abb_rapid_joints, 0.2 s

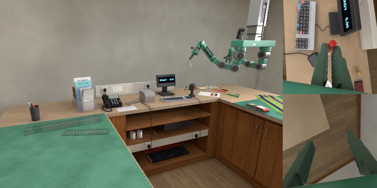R joints -6 6 78 41 119 129 46, 600 -232 369, 37 -21 -91, 93 0 38, 62. L joints 57 13 77 49 122 132 -38, 298 765 500, 17 56 -81, 96 -29 0, 9. Torso joints 488. Base. Camera -1765 2317 688, 89 -37 -26, -38 -92 0
T_ROB_R: MoveAbsJ [-6.0,5.6,77.9,40.5,119.2,129.0,46.3], vmax, fine, tool0;
T_ROB_R: g_MoveTo 61.5;
T_ROB_L: MoveAbsJ [57.1,13.1,77.3,49.4,122.0,132.3,-38.0], vmax, fine, tool0;
T_ROB_L: g_MoveTo 8.8;
Set_torso [488.3];
Set_base [0.0,0.0,0.0];

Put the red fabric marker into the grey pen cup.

T_ROB_R: MoveAbsJ [-6.1,5.6,77.9,40.5,119.2,129.0,46.4], vmax, fine, tool0;
T_ROB_L: MoveAbsJ [57.1,13.4,77.3,49.3,122.1,132.3,-38.0], vmax, fine, tool0;
T_ROB_L: g_MoveTo 0.0;
Set_base [-4.0,37.9,0.0];
